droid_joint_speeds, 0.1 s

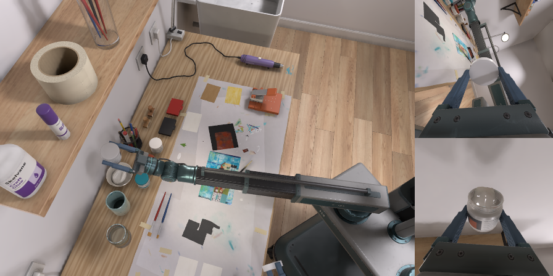R joints 38 167 166 0 25 0, 800 -754 248, 71 -56 43, 62 79 0, 66. L joints -9 60 43 90 -96 165, 487 -140 148, -26 -97 0, -25 7 97, 66. Torso joints 419. Camera 741 -158 1252, -25 -41 -88, -87 50 1

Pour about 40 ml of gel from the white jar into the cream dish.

[0.00, 0.022, 0.022, 0.05, 0.95, 0.01, 0.30, 0.00, 0.000, 0.000, 0.00, 0.00, 0.00, 0.31, 0.001]
